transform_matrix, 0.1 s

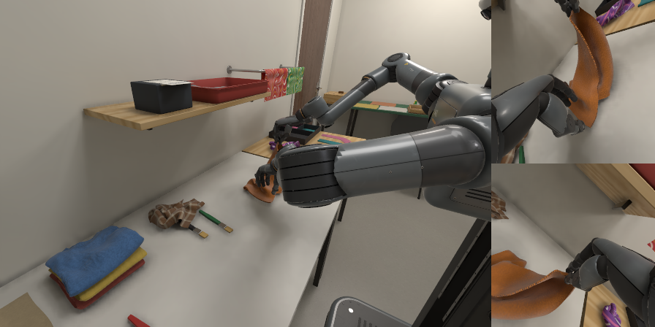R 624 -213 976, 22 2 -98, 97 13 22, 0, tips 19 36 124, 24 54 126, 6 52 125, -13 48 121. L 561 -8 852, 7 -4 -100, -84 54 -8, 41, tips 17 -18 124, 26 -76 124, 6 -76 125, -15 -76 121. Base. Camera 262 688 1317, 46 -77 -43, -85 -52 2
right matrix: -0.129 0.968 0.216 0.624 0.992 0.127 0.023 -0.213 -0.005 0.217 -0.976 0.976; gripper: 0.000; thumb: 0.019 0.036 0.124; index: 0.024 0.054 0.126; middle: 0.006 0.052 0.125; ring: -0.013 0.048 0.121
left matrix: -0.540 -0.839 0.070 0.561 -0.842 0.538 -0.045 -0.008 0.000 -0.083 -0.997 0.852; gripper: 0.041; thumb: 0.017 -0.018 0.124; index: 0.026 -0.076 0.124; middle: 0.006 -0.076 0.125; ring: -0.015 -0.076 0.121
base: 0.000 0.000 0.000

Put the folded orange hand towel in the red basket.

right matrix: -0.128 0.968 0.216 0.624 0.992 0.126 0.023 -0.213 -0.005 0.217 -0.976 0.976; thumb: 0.024 0.079 0.100; index: 0.022 0.024 0.111; middle: 0.006 0.039 0.118
left matrix: -0.538 -0.840 0.071 0.561 -0.843 0.536 -0.045 -0.009 0.000 -0.084 -0.996 0.835; ring: -0.016 -0.077 0.121
